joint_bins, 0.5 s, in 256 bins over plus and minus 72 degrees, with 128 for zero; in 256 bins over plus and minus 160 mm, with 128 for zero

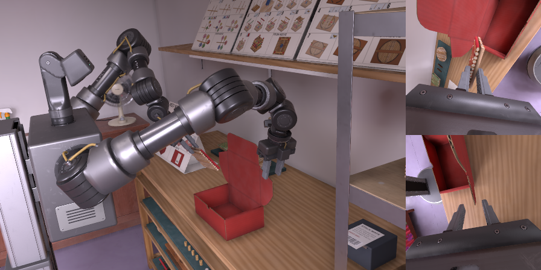R joints 119 18 -129 75 -53 45 -120, 625 -172 224, -5 27 -96, 100 8 -3, 40. L joints 134 10 -117 135 -67 -8 -49, 478 133 249, 55 5 -83, -81 -19 -55, 16. Torso joints 690. Base. Camera 38 -1128 720, 34 89 -30, 92 -38 -9

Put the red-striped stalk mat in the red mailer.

128 128 128 128 128 128 128 92 113 97 127 101 124 119 125 0 128 128 128 128
